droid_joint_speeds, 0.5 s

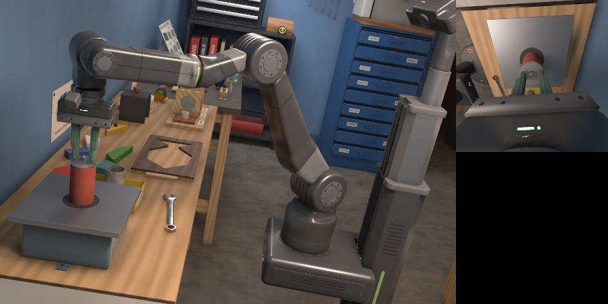R joints -35 45 40 0 94 119, 618 308 222, 0 0 -100, 99 10 0, 25. Torso joints 347. Base. Camera 269 1303 648, 4 -94 -34, -98 -10 16

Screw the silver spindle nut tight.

[0.00, 0.00, 0.00, 0.00, 0.00, -2.02, 0.77, 0.000, 0.000, 0.000, 0.000]
